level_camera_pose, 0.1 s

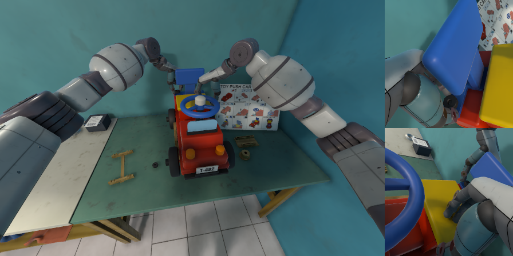R 71 316 569, -2 100 2, -81 -3 58, 51, tips 21 22 153, 34 94 155, 9 94 155. L -92 330 724, 6 100 -4, -65 1 -76, 14, tips 20 -35 153, 23 -83 154, 9 -56 88. Base. Head -9 41. Camera 1415, 0 66 75, 100 0 0
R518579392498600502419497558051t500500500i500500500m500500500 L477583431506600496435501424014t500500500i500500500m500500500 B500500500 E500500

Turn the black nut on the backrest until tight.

R518582392500600500419500558052i500501501m500500501 L477583431506600496435501424000t500485497i502515497m500500499 E499500
